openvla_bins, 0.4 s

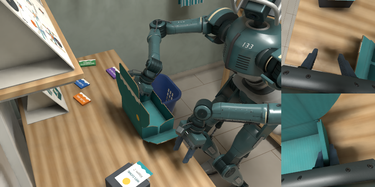R -35 40 1455, -46 80 38, -42 -58 70, 9. L 153 228 1146, -31 83 47, -43 -56 71, 58. Base. Camera 1840, -2 -77 -64

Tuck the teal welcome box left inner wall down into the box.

128 128 128 128 128 128 16 125 125 131 126 130 131 133 128 128 128
